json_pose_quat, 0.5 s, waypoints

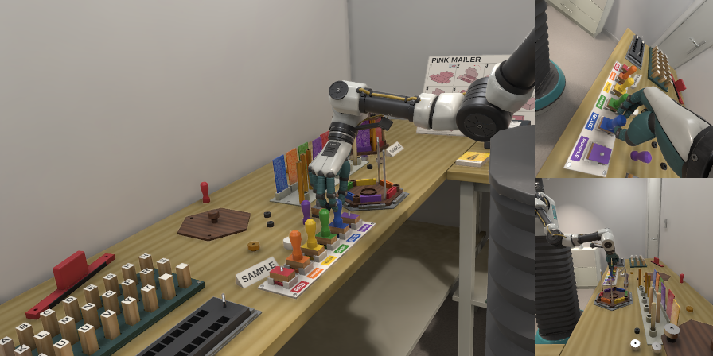R 471 -370 87, 0 0 -100, 32 95 0, 23, tips 15 27 125, 24 64 126, 6 65 125, -10 40 66, -22 39 59. Base. Camera 146 743 546, 38 -87 -32, -92 -37 -10
{"arm": {"position": [0.471, -0.370, 0.087], "rotation": [0.002, -0.164, -0.987, 0.001], "gripper": 0.023, "thumb": [0.015, 0.027, 0.125], "index": [0.024, 0.064, 0.126], "middle": [0.006, 0.065, 0.125], "ring": [-0.010, 0.040, 0.066], "little": [-0.022, 0.039, 0.059]}, "base": [0.000, 0.000, 0.000]}

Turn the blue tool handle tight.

{"arm": {"position": [0.471, -0.370, 0.085], "rotation": [0.004, -0.402, -0.916, 0.000], "gripper": 0.002, "thumb": [0.016, 0.037, 0.123], "index": [0.023, 0.056, 0.124], "middle": [0.006, 0.059, 0.124], "little": [-0.021, 0.040, 0.059]}}
